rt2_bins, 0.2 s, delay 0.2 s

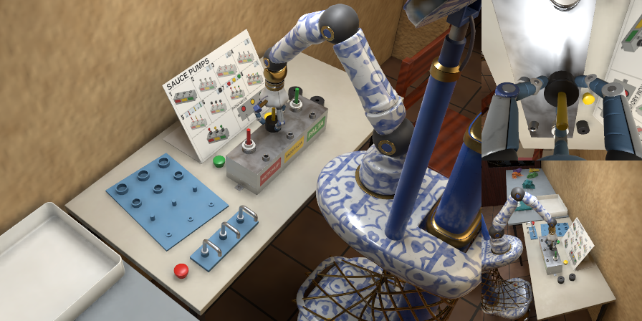R 482 -31 931, 0 0 -100, 88 -47 0, 49, tips 0 -32 146, 28 15 146, -30 15 146. Base. Camera -316 1070 2153, 45 -53 -72, -77 -64 -1

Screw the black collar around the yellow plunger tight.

0 128 128 128 128 128 42 193 128 128 128 128 128 128 128 128 128 128 128 128
